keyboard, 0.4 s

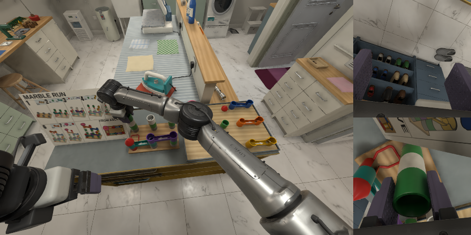R -246 498 321, 0 100 0, 16 0 99, 38. L -238 317 0, 0 100 0, 95 0 31, 94. Base. Head -18 57. Camera 656, 0 84 54, 100 0 0

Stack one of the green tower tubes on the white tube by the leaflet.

R> z15
